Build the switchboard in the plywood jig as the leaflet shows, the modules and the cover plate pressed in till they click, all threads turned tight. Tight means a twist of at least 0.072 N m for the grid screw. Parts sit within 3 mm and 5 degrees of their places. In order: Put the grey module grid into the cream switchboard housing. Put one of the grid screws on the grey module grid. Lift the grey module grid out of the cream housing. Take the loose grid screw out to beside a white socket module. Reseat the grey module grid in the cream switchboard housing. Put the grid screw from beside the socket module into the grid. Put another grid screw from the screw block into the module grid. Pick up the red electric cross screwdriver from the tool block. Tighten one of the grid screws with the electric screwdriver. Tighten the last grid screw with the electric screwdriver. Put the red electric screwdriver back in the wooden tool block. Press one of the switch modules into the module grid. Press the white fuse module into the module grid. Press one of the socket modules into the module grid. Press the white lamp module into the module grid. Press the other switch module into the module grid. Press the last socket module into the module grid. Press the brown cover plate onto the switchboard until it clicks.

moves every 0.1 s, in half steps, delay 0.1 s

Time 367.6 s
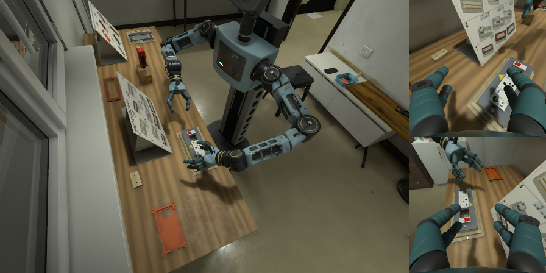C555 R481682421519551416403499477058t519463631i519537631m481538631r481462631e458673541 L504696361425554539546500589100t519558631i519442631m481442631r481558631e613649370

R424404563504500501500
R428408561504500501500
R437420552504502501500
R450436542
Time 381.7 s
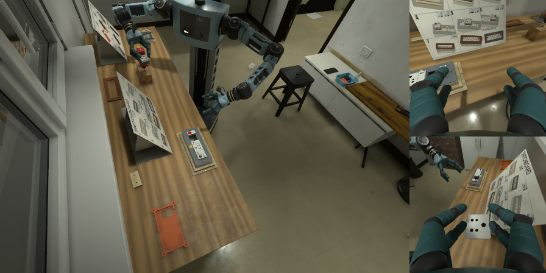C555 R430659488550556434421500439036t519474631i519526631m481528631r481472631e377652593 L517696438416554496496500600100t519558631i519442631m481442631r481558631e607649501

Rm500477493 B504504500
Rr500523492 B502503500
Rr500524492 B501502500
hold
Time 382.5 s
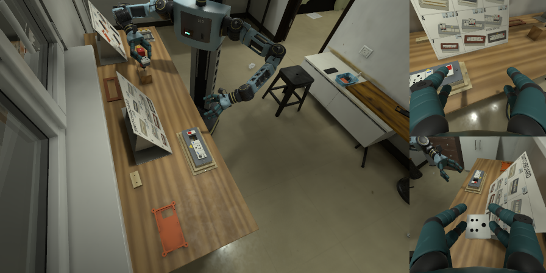C555 R432658482551555434421500439036t519474631i519526631m481528631r481473631e380653587 L519695432416554496496500600100t519558631i519442631m481442631r481558631e609649495

B536537499
B535536500
B529530500
Rm500474491r500526491 B520520499
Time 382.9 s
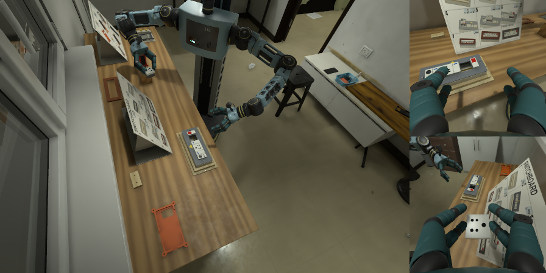C555 R442659460550556435420500439036t519474631i519526631m481528631r481473631e388653567 L528697410416554497496499600100t519558631i519442631m481442631r481558631e617649476

hold
hold
Rm500473491
Rr500527491
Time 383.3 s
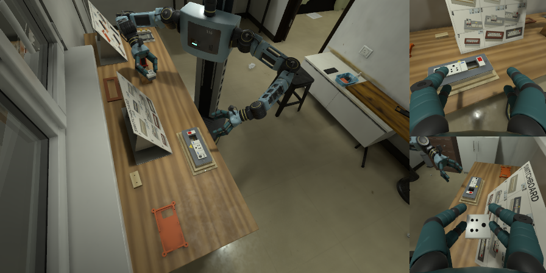C555 R443658457550556434420500440036t519474631i519526631m481528631r481473631e391652562 L529696407416554497496500600100t519558631i519442631m481442631r481558631e620649469

hold
hold
Rm500472490r500527490
hold
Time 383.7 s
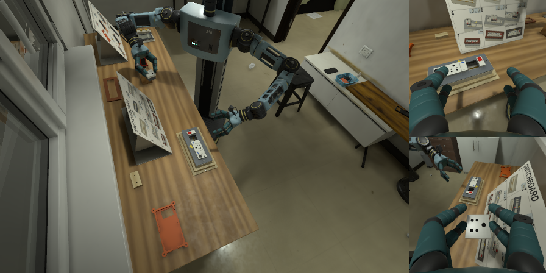C555 R443659456550556434420500440036t519474631i519526631m481528631r481473631e391653561 L530696407416554497496500600100t519558631i519442631m481442631r481558631e620649469

Rr500528490
Rm500471490
hold
Rm500471489
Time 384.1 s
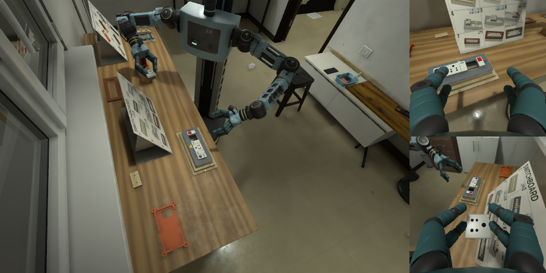C555 R443659457550556434420500440036t519474631i519526631m481528631r481473631e391652561 L530696407416554497496500600100t519558631i519442631m481442631r481558631e620649469

Rr500529490
Rm500470489
R501498502
R505496496
R512492486503500497500r500530489e498496475
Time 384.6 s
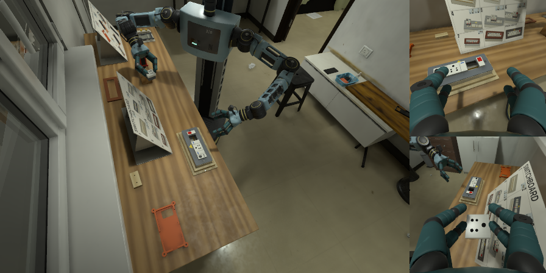C555 R443659457550556434420500440036t519474631i519526631m481528631r481473631e391652561 L530696407416554497496500600100t519558631i519442631m481442631r481558631e620649469

R522488476505502496500m500470488e498494460
R533482465506502498500m500469488e499480440
R541480457509504501500e500474428
R544478456509504505500e503460423
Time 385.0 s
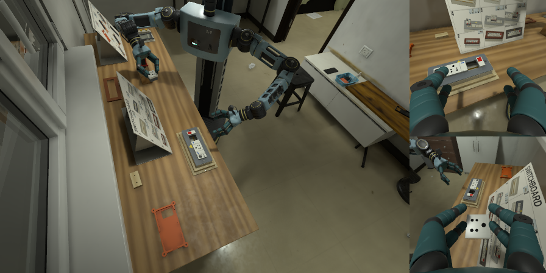C555 R447657452551557435420503440036t519474631i519526631m481527631r481473631e391652556 L529696407416554497496500600100t519558631i519442631m481442631r481558631e620649469

R542478456510504509500r500531489e504448427
R536482461507506512500m500468488e506438437
R526484470505508513500e509444449
R515488479505506511500m500468487r500531488e507456465 Le499498498
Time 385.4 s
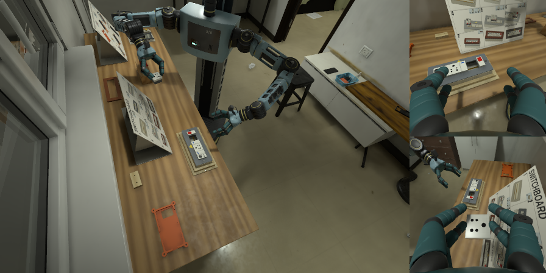C555 R453654445547563438418503442036t519474631i519526631m481527631r481473631e391644543 L530696407416554497496500600100t519558631i519442631m481442631r481558631e620649469

R506492489503504507500
Rr500532488
hold
Rm500467487
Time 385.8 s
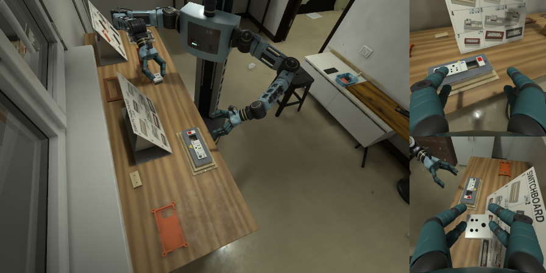C555 R455653442542566438417501444036t519474631i519526631m481527631r481473631e392639539 L530696407416554497496500600100t519558631i519442631m481442631r481558631e620649469

hold
Rr500533488
R504500498m500467486r500533487
R520504481501502502500
R538512460503506503500m500466486
R557520433503508503500r500534487
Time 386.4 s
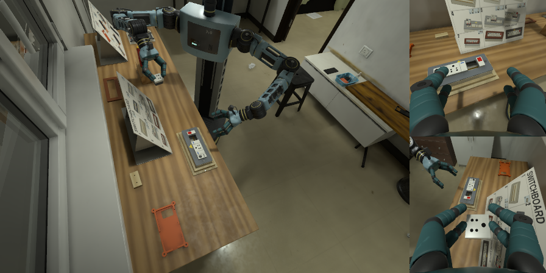C555 R456653440542566438417500445036t519474631i519526631m481527631r481473631e393638537 L530696407416554497496500600100t519558631i519442631m481442631r481558631e620649469

R570530414503512503500
R579536404503512503500r500534486
R584542404501512502500e569500395
R587548407498510501500e577502403 Le497502497
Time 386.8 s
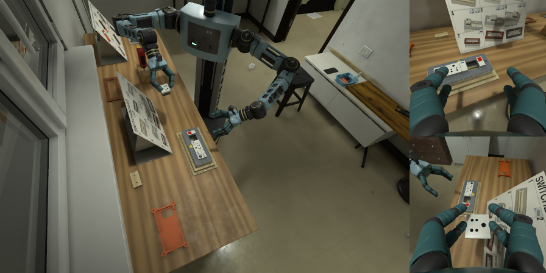C555 R467658426537569438414501450036t519474631i519526631m481527631r481473631e400638522 L530696407416554497496500600100t519558631i519442631m481442631r481558631e620649469

R589552411498508501500m500465485r500535486
R588558414496506500500
R585562417495506498500
R581574425492506497500r500535485
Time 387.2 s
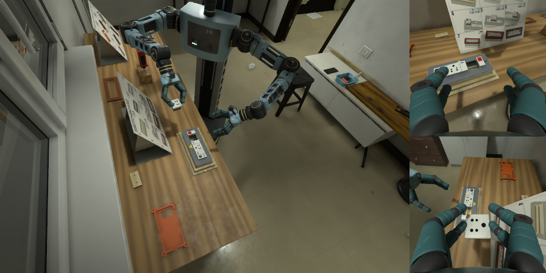C555 R481667411534569436412500453036t519474631i519526631m481527631r481473631e412639506 L530696407416554497496500600100t519558631i519442631m481442631r481558631e620649469

R578586437490508496500
R572602455484508494500m500464485e566554466
R566612472482510492500r500536485e556564479
R560618488479510491500e546578492
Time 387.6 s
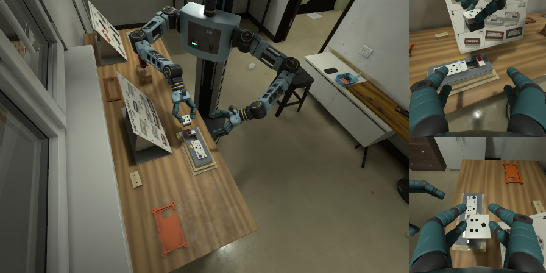C555 R494682400533565431410500457036t519474631i519526631m481527631r481473631e425646498 L530696407416554497496500600100t519558631i519442631m481442631r481558631e620649469

R551616498481510491500m500464484e541584500
R538602504484506494500r500536484e535574505
R521580504e525556507
R509550505495502498500r500537484e517534504
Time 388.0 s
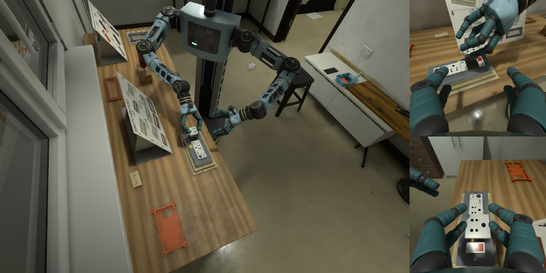C555 R501700398532557424408500461036t519474631i519526631m481527631r481473631e432658497 L530696407416554497496500600100t519558631i519442631m481442631r481558631e620649469

Rm500463484
hold
hold
Rm500463483r500537483
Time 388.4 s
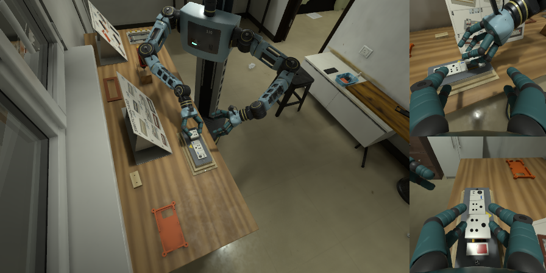C555 R502704398532555423408500462036t519474631i519526631m481527631r481473631e434662497 L530696407416554497496500600100t519558631i519442631m481442631r481558631e620649469

hold
Rr500538483
Rm500462483
R497498503
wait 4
Rm500461482r500539482
hold
hold
R500510506497498499500
R502522510
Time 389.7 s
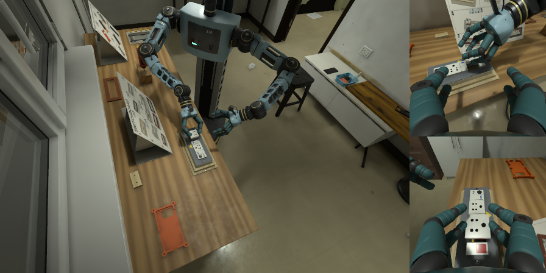C555 R502704398532555423408500462036t519474631i519526631m481527631r481473631e434662497 L530696407416554497496500600100t519558631i519442631m481442631r481558631e620649469

R500532511497498497500
R499534507
R498534505
R499532503500500500500
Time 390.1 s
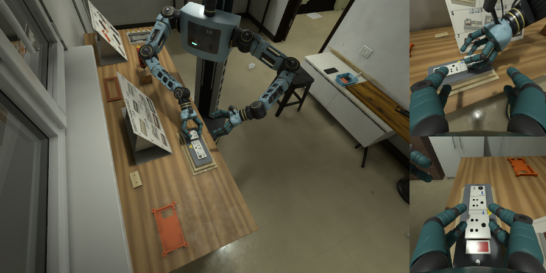C555 R502710399533554423408501461036t519474631i519526631m481527631r481473631e434666499 L530696407416554497496500600100t519558631i519442631m481442631r481558631e620649469

R499524503
hold
hold
hold
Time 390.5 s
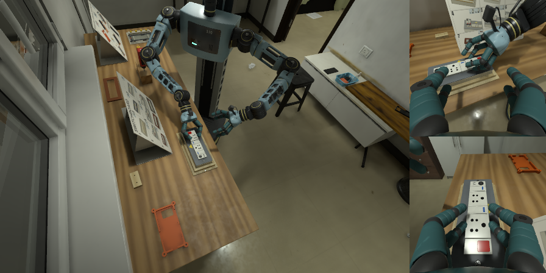C555 R502713399533554423408501461036t519474631i519526631m481527631r481473631e435668499 L530696407416554497496500600100t519558631i519442631m481442631r481558631e620649469

hold
Rt500488500i500512500m500472489r500528489
Rt500486500i500515500m500476491r500524491
Rm500478492r500522492
Rm500480493r500520493
Rm500483494r500518494
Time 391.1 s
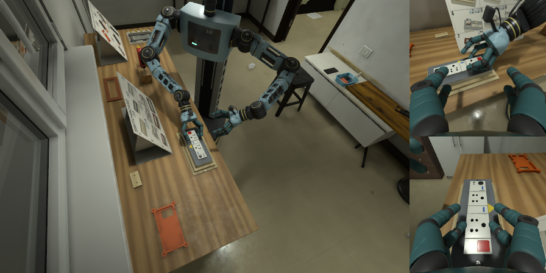C555 R502714399533554423408501461060t519461631i519538631m481527631r481472631e435668499 L530696407416554497496500600100t519558631i519442631m481442631r481558631e620649469

Rm500485494r500515494
Rm500487495r500513495
Rm500489496r500511496
R500498504m500491497r500509497
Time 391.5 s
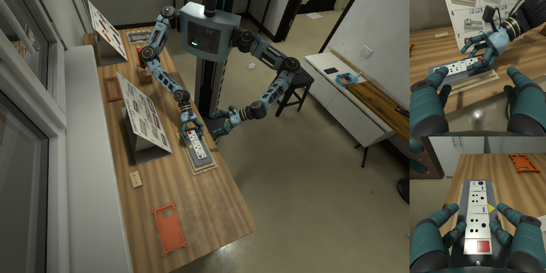C555 R502714399533554423408501461065t519460631i519541631m481528630r481472630e435668499 L530696407416554497496500600100t519558631i519442631m481442631r481558631e620649469

Rm500494498r500507498
Rm500496499r500504499
Rm500498500r500502500
Rm500500501r500499500
Rm500502501r500497501
Rm500503501r500496501
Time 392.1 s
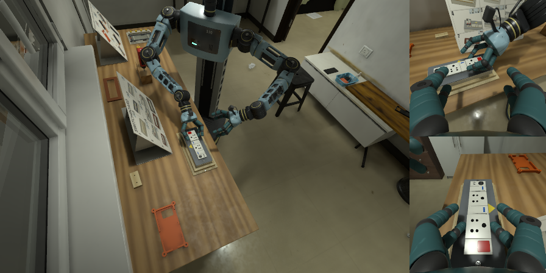C555 R502714399533554423408501461065t519460631i519541631m481530630r481471630e435668499 L530696407416554497496500600100t519558631i519442631m481442631r481558631e620649469

Rm500505501r500494501
Rm500508501r500491501
Rm500508500
Rr500494500
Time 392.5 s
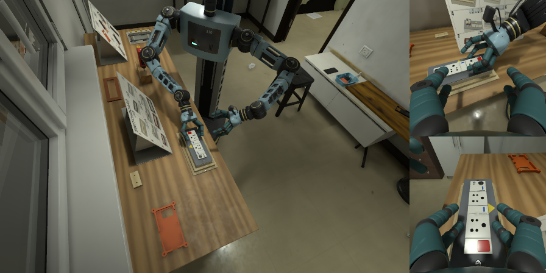C555 R502714399533554423408501461065t519460631i519541631m481536631r481464631e435668499 L530696407416554497496500600100t519558631i519442631m481442631r481558631e620649469

hold
Rm500502500
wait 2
R499482503t500512500i500488500m500488500r500512500
R498470501
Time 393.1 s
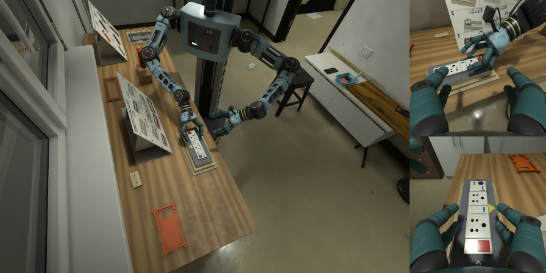C555 R502713399533554423408501461064t519460631i519540631m481540631r481460631e435668499 L530696407416554497496500600100t519558631i519442631m481442631r481558631e620649469

R496470502t500512500i500488500m500488500r500512500
Rt500512500i500488500m500488500r500512500e497482493
Rt500503500i500497500m500497500r500503500
Rt500510497i500484496m500485496r500515496
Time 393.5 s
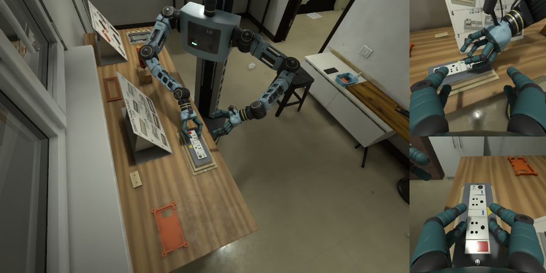C555 R502710399533554423408501461035t519476631i519526631m481526631r481474631e434666499 L530696407416554497496500600100t519558631i519442631m481442631r481558631e620649469

Rt500504500i500495500m500495500r500505500
Ri500495500
Rt500507498i500489496m500489497r500511497
Rt500520491i500469485m500470485r500530485
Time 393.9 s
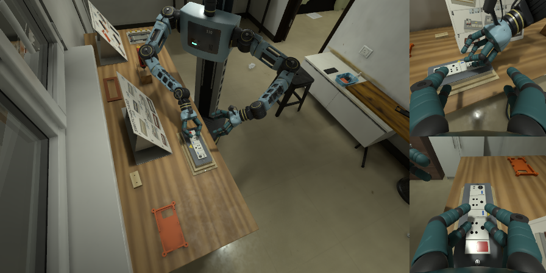C555 R502709399533554423408501461022t519481631i519519631m481519631r481481631e434665499 L530696407416554497496500600100t519558631i519442631m481442631r481558631e620649469

Rt500499501i500501501m500501501r500499501
R499500503t500493503
R499504503m500513505r500487505
R501510502
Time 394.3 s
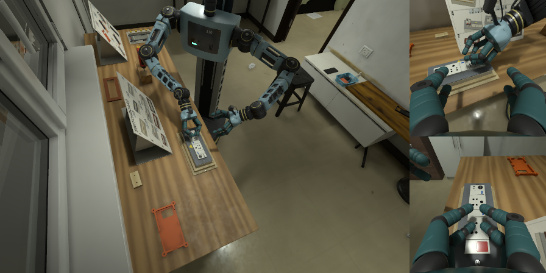C555 R502710399533554423408501461014t519483631i519513630m481514630r481486630e434665499 L530696407416554497496500600100t519558631i519442631m481442631r481558631e620649469

R501514502
R500516504
R500516504i500501500
R499522503
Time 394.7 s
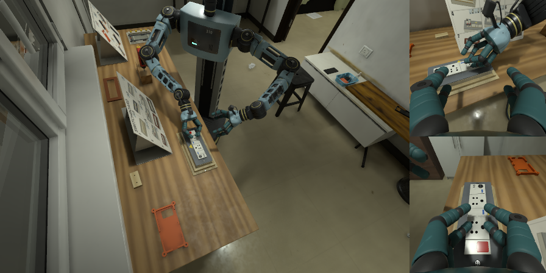C555 R502711399533554422408500461021t519481631i519518631m481519631r481482631e435666499 L530696407416554497496500600100t519558631i519442631m481442631r481558631e620649469

R499522503
Rr500498501
Rm500500501
Rr500497501
hold
